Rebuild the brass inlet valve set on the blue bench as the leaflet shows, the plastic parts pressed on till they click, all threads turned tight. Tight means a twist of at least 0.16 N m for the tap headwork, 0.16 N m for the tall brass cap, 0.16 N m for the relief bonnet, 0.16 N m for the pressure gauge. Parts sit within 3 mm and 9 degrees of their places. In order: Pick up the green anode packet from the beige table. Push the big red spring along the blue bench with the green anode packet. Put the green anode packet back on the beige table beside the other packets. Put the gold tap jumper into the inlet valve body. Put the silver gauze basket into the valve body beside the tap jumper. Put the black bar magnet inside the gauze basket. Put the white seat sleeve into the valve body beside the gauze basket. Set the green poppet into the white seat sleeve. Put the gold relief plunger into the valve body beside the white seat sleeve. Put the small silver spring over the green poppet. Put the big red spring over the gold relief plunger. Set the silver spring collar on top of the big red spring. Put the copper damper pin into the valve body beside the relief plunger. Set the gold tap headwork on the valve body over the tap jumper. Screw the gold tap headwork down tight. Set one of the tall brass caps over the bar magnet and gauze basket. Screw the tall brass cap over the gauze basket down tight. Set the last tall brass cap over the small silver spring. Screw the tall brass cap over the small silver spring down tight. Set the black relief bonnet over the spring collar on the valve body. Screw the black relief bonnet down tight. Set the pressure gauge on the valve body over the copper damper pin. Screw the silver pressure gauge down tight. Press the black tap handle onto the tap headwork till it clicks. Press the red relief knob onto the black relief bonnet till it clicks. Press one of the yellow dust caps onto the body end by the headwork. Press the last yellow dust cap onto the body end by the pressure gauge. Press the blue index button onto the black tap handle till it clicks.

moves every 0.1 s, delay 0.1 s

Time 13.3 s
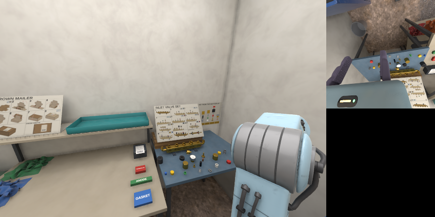C516 R615595345500600500404500473072e550534296 E485516

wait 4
B500500499
B500500490
B500500475
B500500459
B500500446
B500500436
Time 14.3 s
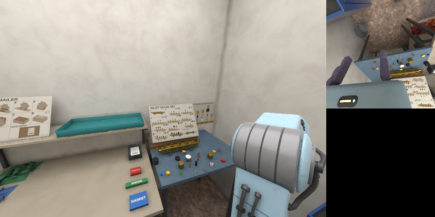C516 R615595345500600500404500473072e550534296 E485516

B500500431
B500500432
B500500436
B500500446
B500500458
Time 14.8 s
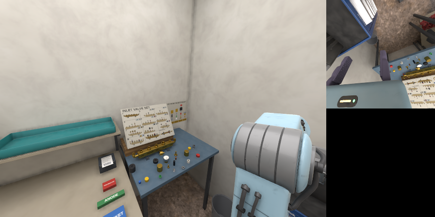C516 R615595345500600500404500473072e550534296 E485516

B500500472
hold
hold
hold
hold
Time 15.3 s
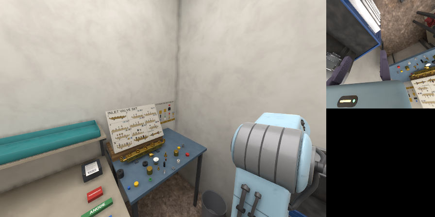C516 R615595345500600500404500473072e550534296 E485516

hold
E500502
E501519
E503547
E506573
E506583
